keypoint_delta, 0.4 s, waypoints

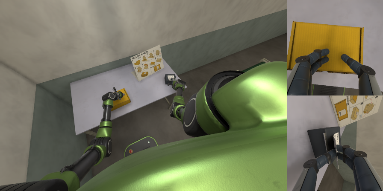R 330 868 696, -2 43 90, 0 -90 43, 0, tips 0 -4 143, 12 8 146, -12 8 146. L -250 850 468, -20 91 37, 89 0 46, 30, tips 0 24 146, 12 -23 147, -12 -23 147. Base. Camera 971, 0 87 50, 100 0 0

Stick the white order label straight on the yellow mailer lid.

R500425521500499500499499500t500507496i500492496m500493496 L500500500504500502496500498t500500500i500500500m500500500 B500500500
